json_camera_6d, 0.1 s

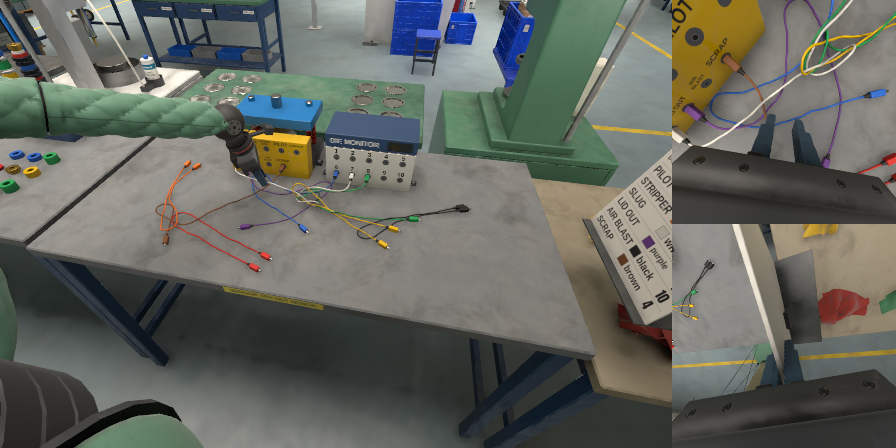R 688 -102 505, -20 67 72, 96 29 0, 4. L -220 -137 949, 25 56 79, 29 74 -61, 25. Base. Head 19 45. Camera 665, 0 -71 -71
{"right": {"position": [0.688, -0.102, 0.505], "rotation": [0.206, -0.688, 0.696, 0.958, 0.286, -0.002], "gripper": 0.004}, "left": {"position": [-0.220, -0.137, 0.949], "rotation": [0.926, -0.378, -0.023, 0.286, 0.739, -0.610], "gripper": 0.025}, "base": [0.000, 0.000, 0.000], "head": [0.340, 0.777]}

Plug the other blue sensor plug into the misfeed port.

{"right": {"position": [0.688, -0.106, 0.502], "rotation": [0.206, -0.692, 0.692, 0.957, 0.289, 0.004], "gripper": 0.000}, "left": {"position": [-0.181, -0.107, 0.921], "rotation": [0.957, -0.159, -0.243, -0.058, 0.715, -0.697], "gripper": 0.025}, "base": [0.000, 0.000, 0.000], "head": [0.339, 0.777]}
